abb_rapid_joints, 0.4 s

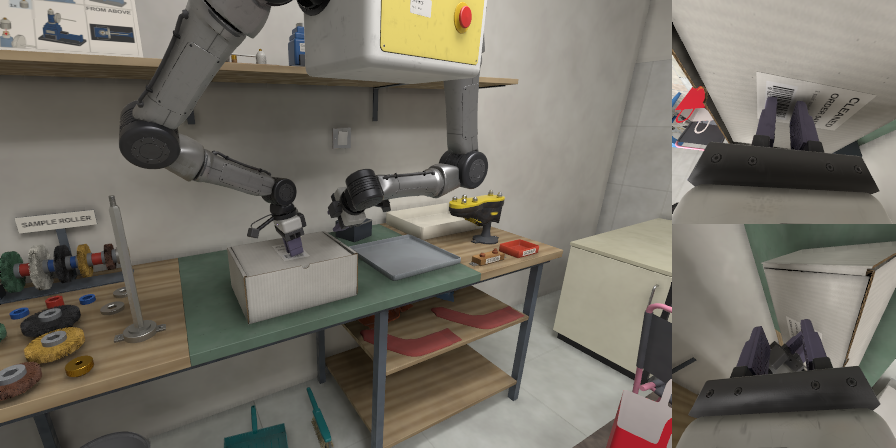R joints -1 19 -82 110 -50 -94 1, 217 -28 233, 77 -15 -62, -61 11 -79, 40. L joints 43 29 -104 98 42 -54 -16, 296 67 146, -4 -20 -98, 98 -20 0, 20. Torso joints 649. Base. Camera -480 517 499, 75 -58 -30, -61 -79 -1
T_ROB_R: MoveAbsJ [-0.6,18.7,-82.2,110.2,-50.0,-94.1,0.7], vmax, fine, tool0;
T_ROB_R: g_MoveTo 40.4;
T_ROB_L: MoveAbsJ [42.8,28.7,-104.0,98.3,42.5,-54.3,-16.3], vmax, fine, tool0;
T_ROB_L: g_MoveTo 20.0;
Set_torso [648.7];
Set_base [0.0,0.0,0.0];

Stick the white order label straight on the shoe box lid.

T_ROB_R: MoveAbsJ [-0.6,18.6,-82.2,110.2,-50.0,-94.1,0.7], vmax, fine, tool0;
T_ROB_L: MoveAbsJ [45.6,32.2,-103.0,106.0,43.7,-58.4,-15.0], vmax, fine, tool0;
T_ROB_L: g_MoveTo 59.9;
